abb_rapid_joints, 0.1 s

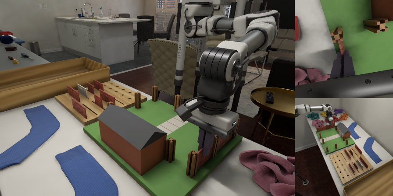R joints -69 96 101 73 81 81 2, 762 338 77, 0 -1 -100, -8 -100 1, 3. Torso joints 601. Base. Camera 1141 483 406, -67 -60 -43, -67 74 0
MoveAbsJ [-68.5,95.8,101.3,72.6,80.7,81.0,2.1], vmax, fine, tool0;
g_MoveTo 2.8;
Set_torso [601.0];
Set_base [0.0,0.0,0.0];

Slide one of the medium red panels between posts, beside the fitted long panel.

MoveAbsJ [-68.5,95.7,101.3,72.5,80.7,80.9,2.1], vmax, fine, tool0;
g_MoveTo 19.8;
